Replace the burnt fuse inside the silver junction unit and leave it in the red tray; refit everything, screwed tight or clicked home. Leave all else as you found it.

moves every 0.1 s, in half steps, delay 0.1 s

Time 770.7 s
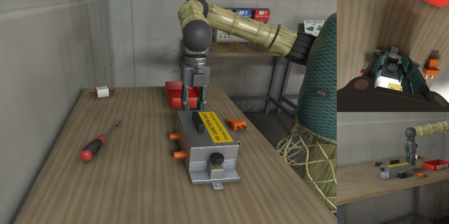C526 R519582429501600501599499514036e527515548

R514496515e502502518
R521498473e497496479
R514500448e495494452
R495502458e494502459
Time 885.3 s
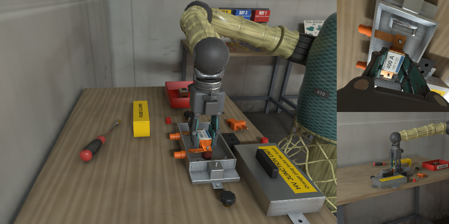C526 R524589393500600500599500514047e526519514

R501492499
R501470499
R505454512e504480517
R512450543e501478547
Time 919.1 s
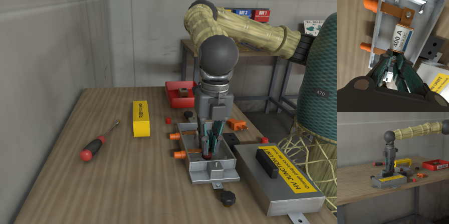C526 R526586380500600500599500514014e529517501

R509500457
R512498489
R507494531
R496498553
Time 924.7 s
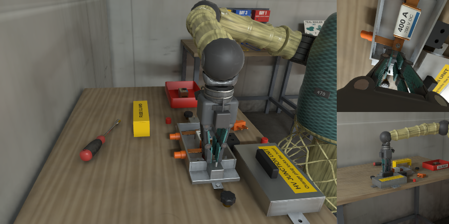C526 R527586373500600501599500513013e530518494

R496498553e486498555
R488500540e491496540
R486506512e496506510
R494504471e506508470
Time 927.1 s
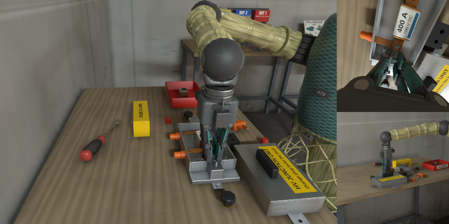C526 R527586373500600501599500513013e530518494

R498500547500500500504
R495502530
R491504516503494500500
R495506514503460500500e496512502
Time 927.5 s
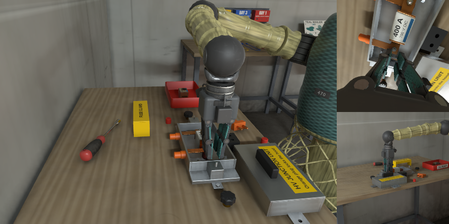C526 R528586376500600498599500516017e529518499

R499504518504430501500e493516507
R500504518504446501500e495512506
R503502503503478500483
R504500496
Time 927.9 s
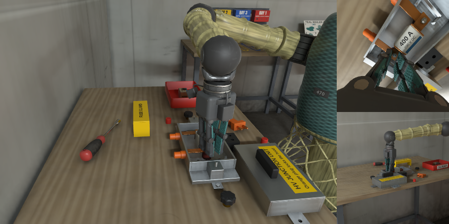C526 R527586379500600499587500549017e528521501

R504500496
R503498494
hold
hold
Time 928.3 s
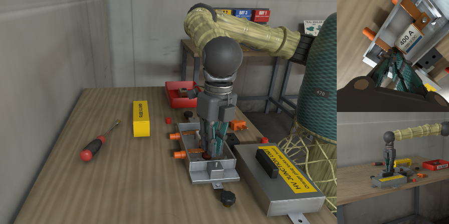C526 R528586379500600500587500550010e528520500

R497498492500542500500e504494496
R492498490500578500500e507484495
R494498492497560500500e504488496
R498498496
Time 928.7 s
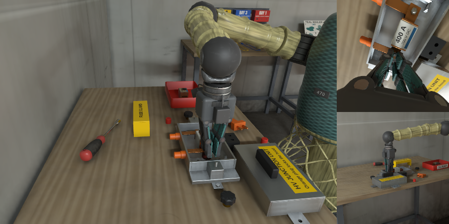C526 R526586378500600501598500518009e529519499

R500498497499504501500
hold
R501498496500500500500
hold
R500498497500506500500
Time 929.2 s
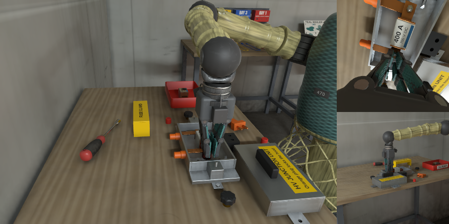C526 R526586378500600500599500513009e529518499

R496498496500542500500e503492500
R491498498500574500500
R494498497500558500500
hold
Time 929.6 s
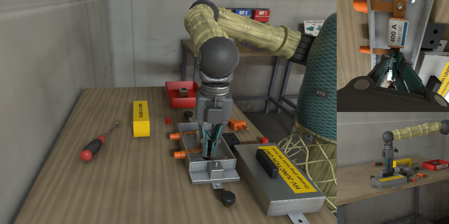C526 R525586378500600500599500486009e529516499

hold
hold
R500500500500500500500
hold
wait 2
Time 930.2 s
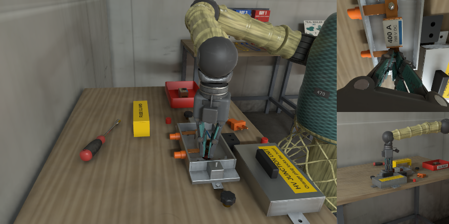C526 R525586378500600501597500477009e530515498

R501500499500500500510
R501500499500500500509
hold
hold
R501490501
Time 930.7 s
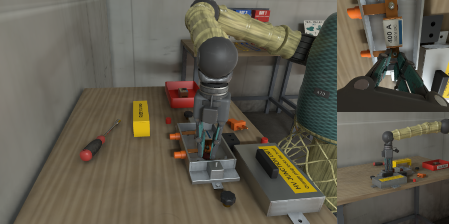C526 R525586378500600501597500477018e530515498

R507470501
R523458507499498501526
R552462523499490501500e501476528
R576476536500484500500e496484537
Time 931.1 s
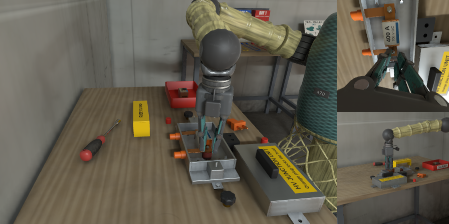C526 R527581379500600500597500477019e531512499

R584490541501482499500e496486537
R587496541501480499500e499484534
R590500541501480499500e499486531
R590500543500480497500e499488528
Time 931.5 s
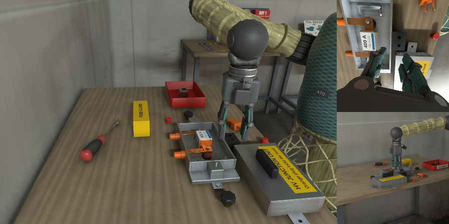C526 R544578387499600500600501490044e530508507

R589500542500480497500e500490524
R587506541500480500500e500496518
R586516539500480500500e499498513
R570528533501484499500e497504506
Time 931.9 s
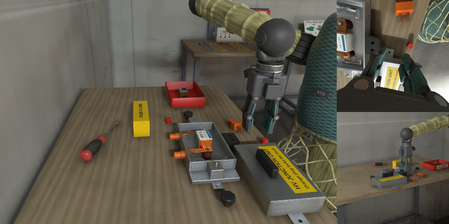C526 R563579397499600499600501505044e530505512

R539534519501490499500
R516532506
R506522503
R504510501
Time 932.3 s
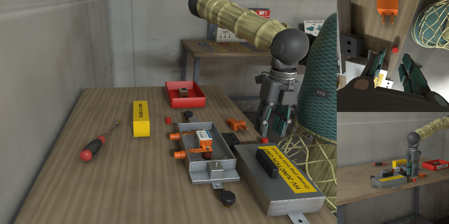C526 R573585401499600500599501513044e530507513

hold
hold
hold
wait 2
R499520499500500500493
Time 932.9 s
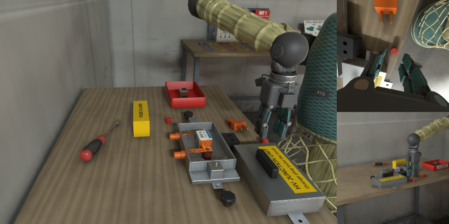C526 R573587402500600500599500513044e530507513

R497538497e493524493
R499544499e491528492
R500536500
R501520499
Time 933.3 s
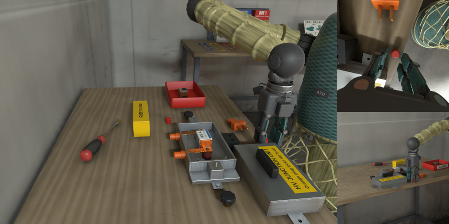C526 R573594401500600500599500513037e528511511

R501506499
hold
R500500500500500500472
hold
hold
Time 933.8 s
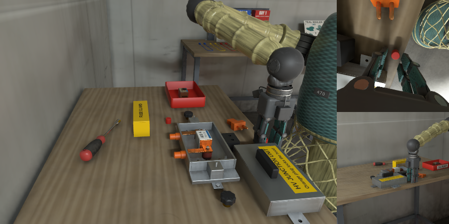C526 R573596401500600500599500513037e528512511

hold
hold
hold
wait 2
R499474499
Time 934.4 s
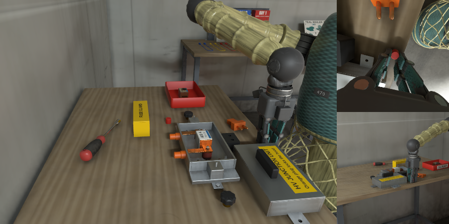C526 R573596401500600500599500513018e528512511

R493448496e505480510
R474432487e506480508
R452432478e507480504
R432444468e506488497
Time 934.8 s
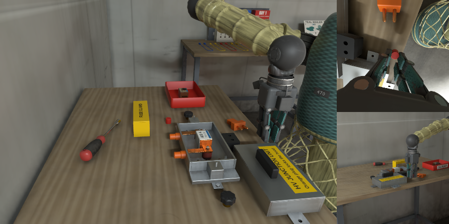C526 R570586400500600500599501513018e529508512

R419460462e502498489
R411476458e500506482
R410486457e500512476
R410494457e500516473
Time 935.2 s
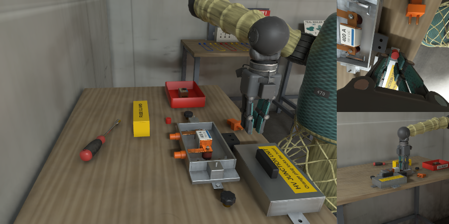C526 R554577392500600500599499513018e530507510

R409500458e500518470
R409508458e500520465
R417516460e501522463
R445526472e500522473
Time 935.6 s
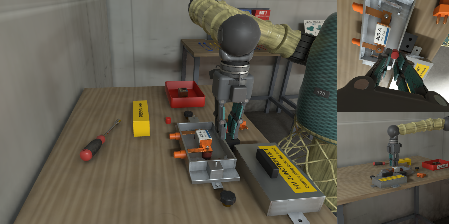C526 R534576382501600500599499513018e530512503

R472532486
R488524495
R497514497
hold
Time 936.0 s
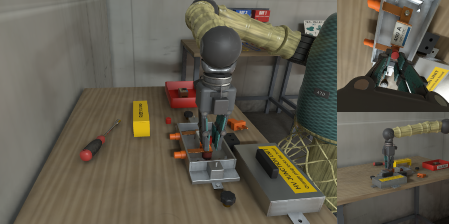C526 R526581378500600500599500513018e530515499

R500502500
hold
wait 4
R503508500
R503514500
